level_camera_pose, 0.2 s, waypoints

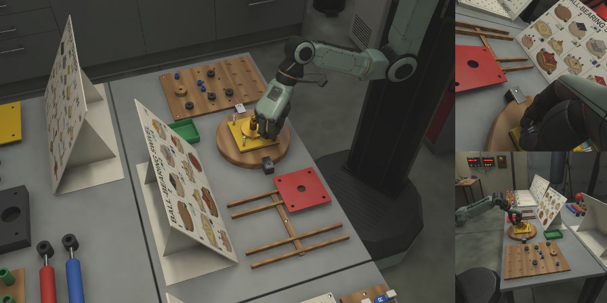R 124 1015 969, 0 100 0, -67 0 -74, 7, tips 20 41 148, 31 68 150, 8 68 150, -14 52 67. Base. Camera 1071, -1 75 66, 100 2 0
R531754492500600500433500426007t500500500i500500500m500500500r500500500 B500500500

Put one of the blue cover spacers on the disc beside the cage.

R531755492500600500433500426000t500508498i499495499m500496498
